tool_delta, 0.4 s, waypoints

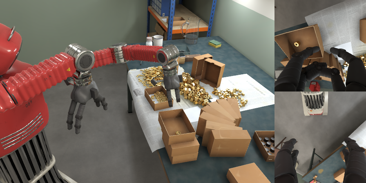R -177 565 646, 0 100 0, 54 0 84, 126, tips 18 -74 147, 18 74 147, -18 74 147, -18 -74 147. L 173 674 863, 19 97 -15, 7 14 99, 26, tips 18 33 141, 18 -10 147, -18 10 125, -18 -19 97. Camera 871, 0 58 82, 100 0 0

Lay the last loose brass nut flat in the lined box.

R500500500 L471394525506491522501t500500499i500500500m500508492r500498501
